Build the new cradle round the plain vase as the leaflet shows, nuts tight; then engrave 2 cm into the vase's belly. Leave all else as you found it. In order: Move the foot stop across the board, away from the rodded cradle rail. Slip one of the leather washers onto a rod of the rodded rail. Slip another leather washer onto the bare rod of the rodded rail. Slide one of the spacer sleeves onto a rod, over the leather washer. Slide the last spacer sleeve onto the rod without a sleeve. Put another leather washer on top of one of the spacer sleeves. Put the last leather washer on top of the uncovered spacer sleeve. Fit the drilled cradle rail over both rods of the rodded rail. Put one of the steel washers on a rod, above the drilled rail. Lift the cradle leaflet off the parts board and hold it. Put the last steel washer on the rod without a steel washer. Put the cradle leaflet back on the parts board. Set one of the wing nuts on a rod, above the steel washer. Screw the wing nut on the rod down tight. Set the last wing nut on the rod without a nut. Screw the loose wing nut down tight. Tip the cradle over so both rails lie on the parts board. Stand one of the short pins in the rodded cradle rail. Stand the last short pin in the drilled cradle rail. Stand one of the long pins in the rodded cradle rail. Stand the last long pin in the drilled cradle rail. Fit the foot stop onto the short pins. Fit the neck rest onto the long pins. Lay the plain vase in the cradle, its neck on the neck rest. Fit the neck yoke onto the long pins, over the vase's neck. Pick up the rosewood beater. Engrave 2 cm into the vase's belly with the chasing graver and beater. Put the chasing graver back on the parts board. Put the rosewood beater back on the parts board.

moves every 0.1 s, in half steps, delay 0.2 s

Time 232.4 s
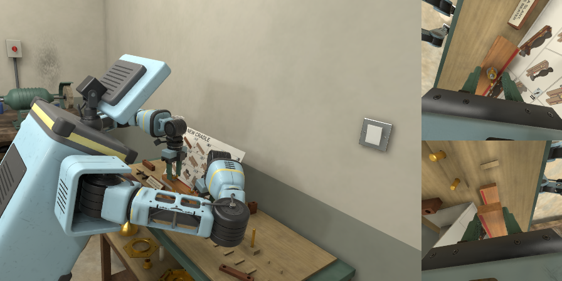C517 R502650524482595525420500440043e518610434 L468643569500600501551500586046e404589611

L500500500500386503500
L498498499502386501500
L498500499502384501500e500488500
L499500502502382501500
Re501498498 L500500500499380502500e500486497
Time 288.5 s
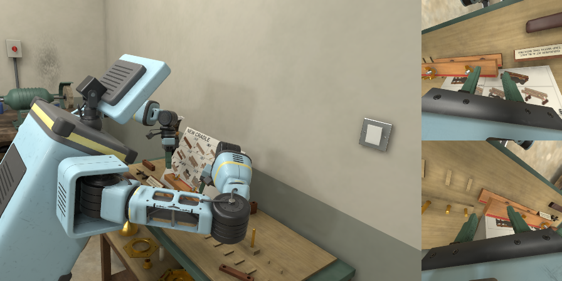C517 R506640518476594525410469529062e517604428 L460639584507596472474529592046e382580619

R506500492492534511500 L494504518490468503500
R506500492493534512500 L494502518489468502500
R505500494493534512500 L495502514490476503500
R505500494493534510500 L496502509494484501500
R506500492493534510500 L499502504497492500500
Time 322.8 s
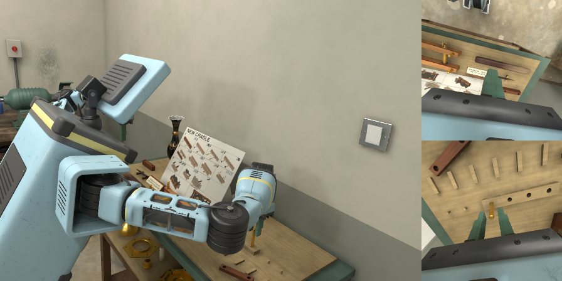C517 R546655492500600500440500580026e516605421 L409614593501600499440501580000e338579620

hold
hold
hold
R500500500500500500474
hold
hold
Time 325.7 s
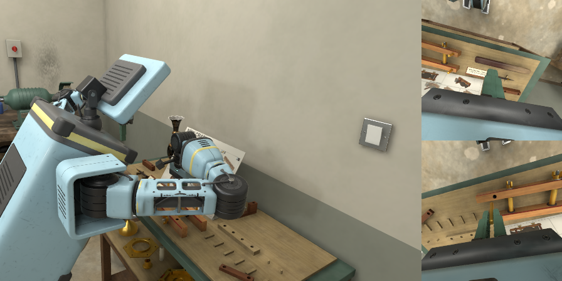C517 R480640517501600500441501581009e518599450 L408614593501600499440501580000e338579620

hold
hold
R503516500
R504530498
R503530500
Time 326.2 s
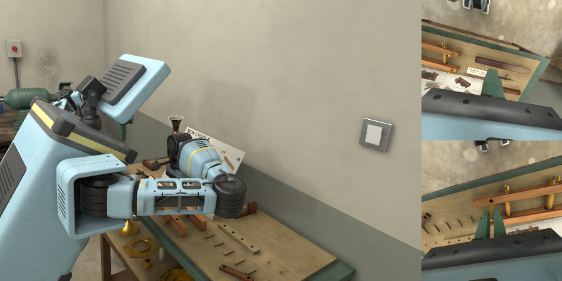C517 R478642517500600500441500581009e518600452 L409614593501600499440501580000e338579619

R500522500
R500518500
R501518498
R501518498
R500518500
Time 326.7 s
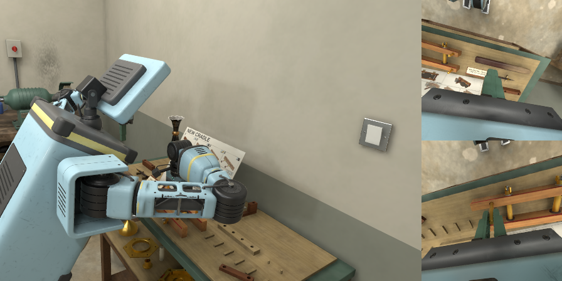C517 R478649517500600500441500581009e518604451 L409614593501600499440501580000e338579620

hold
R500504500
hold
hold
R500500500
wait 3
R500500500500500500513
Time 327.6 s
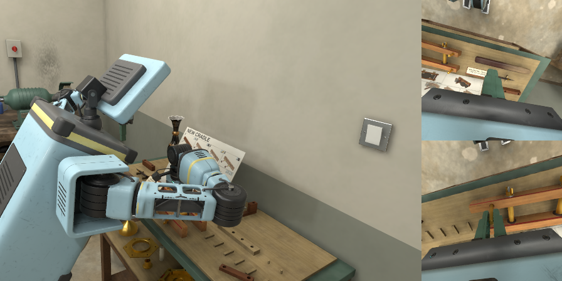C517 R478652517500600500441500581009e518606451 L409614593501600499440501580000e338579620

hold
hold
hold
hold
hold
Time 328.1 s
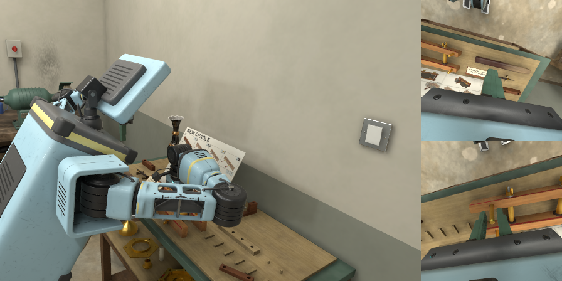C517 R478652517500600500441500581022e518606451 L409614593501600499440501580000e338579620

hold
R500478500 L503508512500508500536
R504456495 L508518526502518501500
R511438478 L510526540502526501500
R521432456 L511532548500532500500
R532436439e504464428 L513534550501534498500
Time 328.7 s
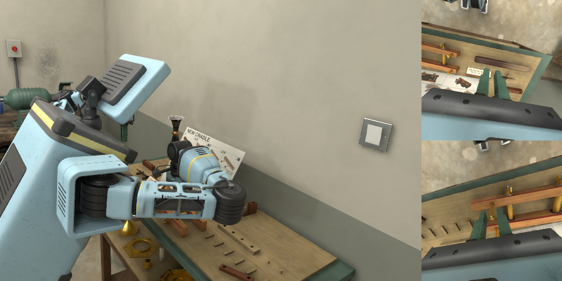C517 R478647517500600500441500581022e518604451 L409615596501600500445501584019e338580620

R536446427e498450410 L514534551501536498500
R538450423e493458404 L515532554501536498500
R537448425e488474410 L513534552503536500500
R537450425499498502500e484484415 L513534552503536500500
R538450423 L513534552503534500500
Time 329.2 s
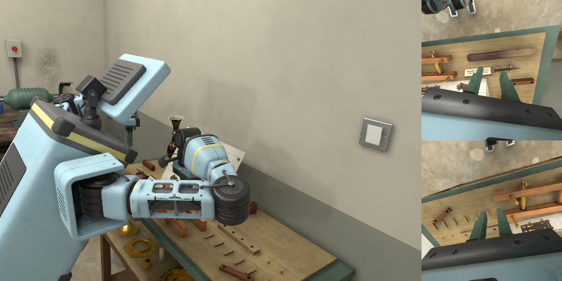C517 R487631500501600501441500581022e518593431 L413624609501600499474501597036e338585621

R537450425 L513534552502534501500
R533454430 L514534551500536500500
R527464445 L514532551501536498500
R521476463 L513532552503536500500
R512488481 L513534552503536500500
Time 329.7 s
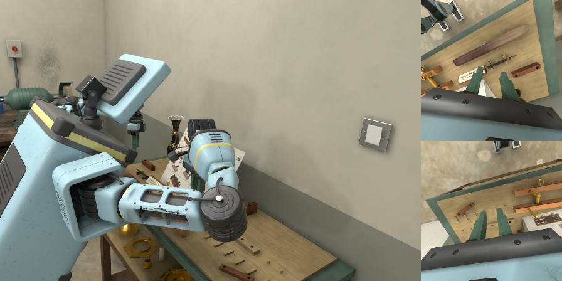C517 R497617480500600500440499580022e512590409 L417633623500600499508501600036e340589622

L513534552501536498500e518502503
R500500500 L513534552501536498500
L513532552501536498500
L514534551502536501500
L514534551503534500500
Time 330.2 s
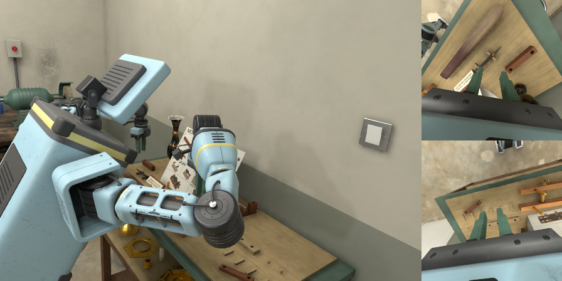C517 R499614475500600500440500580022e510590405 L420642638500600500540500591036e344590623

L513534552503534500500
L513534552501536498500
L514536551501536498500
L512538547503532500500
L507540533502522501500
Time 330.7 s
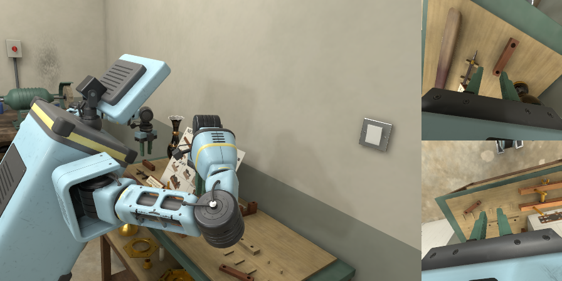C517 R499614475500600500440500580022e510590405 L425652653500600500571500571036e354594624

L502540517500512500500e514508501
L502526504
L500508500
hold
hold
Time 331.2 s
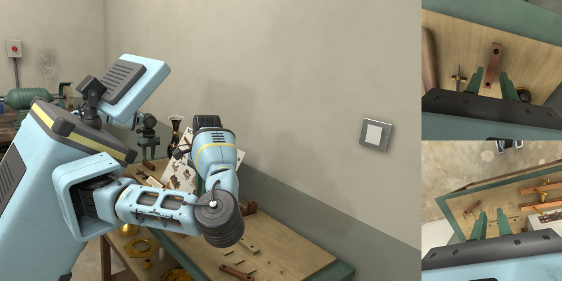C517 R499614475500600500440500580022e510590405 L426661659500600500580500560036e358596625

hold
hold
L499516502
L497532500
L497536500
L498530499
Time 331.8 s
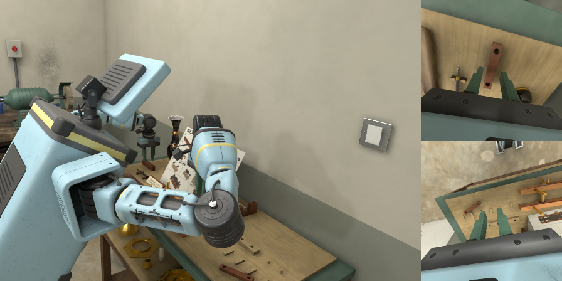C517 R499614475500600500440500580022e510590405 L426662659500600500580500560036e357597625

L500524500
L500522500
hold
L500504500
hold
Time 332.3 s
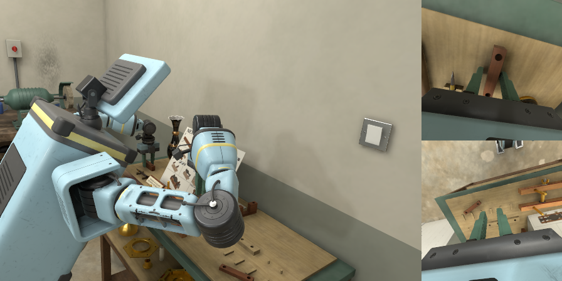C517 R499614475500600500440500580022e510590405 L426670659500600500580500560036e358600625

L500500500
L500500500502500501464
hold
L500500500500500500500
L500500500
hold
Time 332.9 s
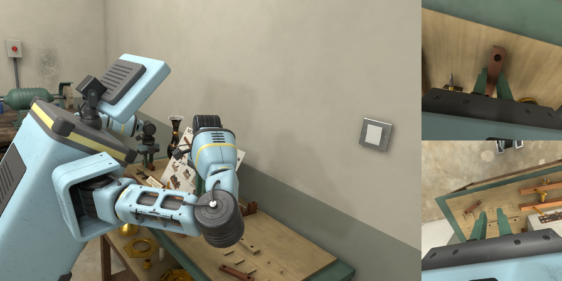C517 R499614475500600500440500580022e510590405 L426671659500600501580500560019e358600625

hold
L504478491500494500500
L507458478500488500500
L511458458500478500500
L516472442497468500500e493484500
L520476435497464500500e496482499
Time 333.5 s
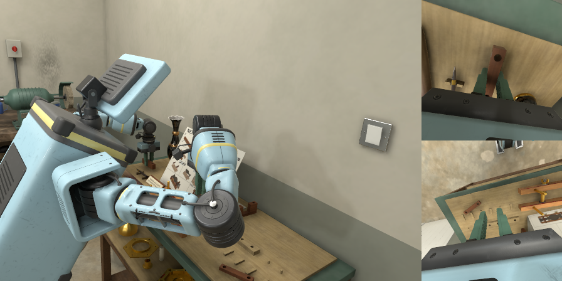C517 R499614475500600500440500580022e510590405 L427665656500600501576499565019e356598625

L519478432499462502500
L519478432500462500500
L519478432500462500500
L519478432497462500500
L521478433497462500500
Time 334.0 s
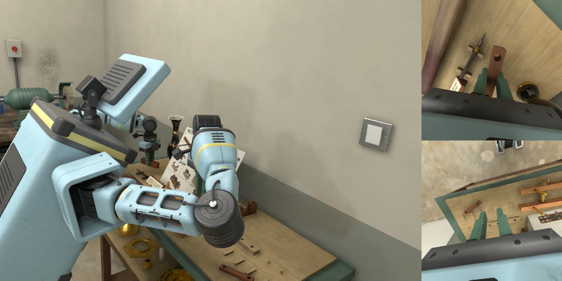C517 R499614475500600500440500580022e510590405 L431660640500600501553499585019e356595624

L521478433499464502500e516482499
L519478432500464500500
L519478432498462499500
L518480433497462500500
L520480435499462502500
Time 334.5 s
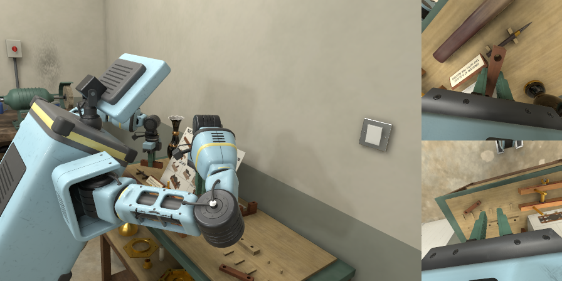C517 R499614475500600500440500580022e510590404 L437653619500600501517499599019e360591624

L521480433500462500500
L519482432500462500500e532480494
L519486432497462500500
L519490432497464500500
L519492432499464502500
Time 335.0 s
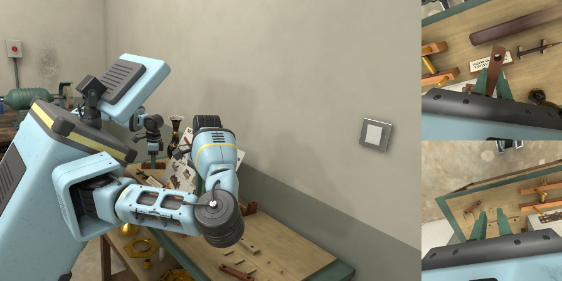C517 R499614475500600500440500580022e510590405 L441648603500600501485499599019e367588623

L519496432500462500500
L518498436500464500500
L513500450498472499500e533490490
L511500466498480499500e524488491
L506500482500490500500e514494495
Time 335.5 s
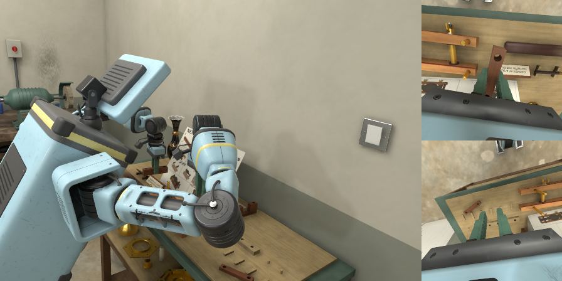C517 R499614475500600500440500580022e510590405 L446647585500600500452499588019e378586621

hold
hold
L499498502
hold
hold
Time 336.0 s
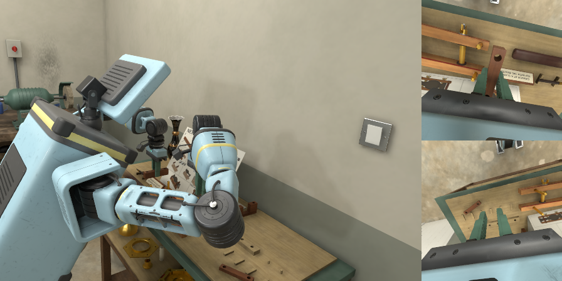C517 R499614475500600500440500580022e510590405 L448647580500600500444500583019e382584620

L510502483
L521504469500502500500
L526506462
L525510464500502500500
L515516476
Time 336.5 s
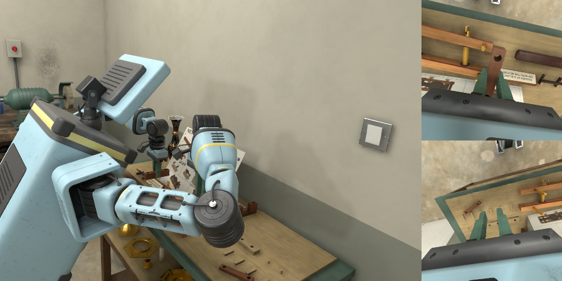C517 R499614475500600500440500580022e510590405 L449647577500600500445500583019e385584619

L504520491
L500522500
L499522502
L500530500
L500536500e506514499
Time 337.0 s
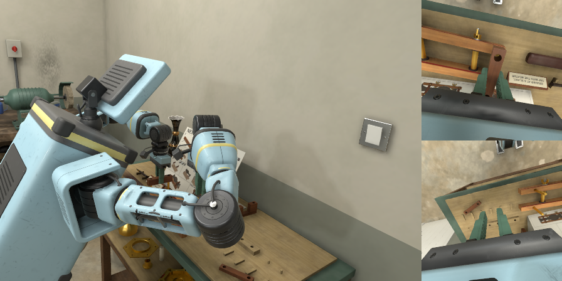C517 R499614475500600500440500580022e510590405 L453652572500600500446500584019e391587617

L500532500e502512501
L500524500e503508500
hold
L500504500
hold
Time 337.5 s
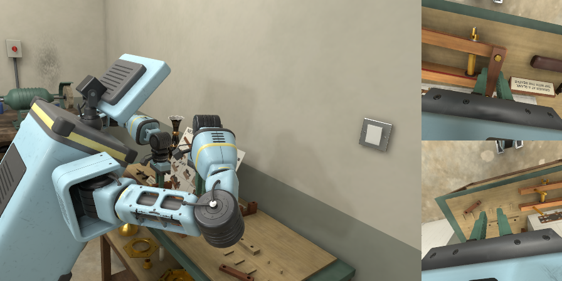C517 R499614475500600500440500580022e510590405 L453659572500600500446500584019e392590617

hold
hold
L500500500500500500513
hold
hold
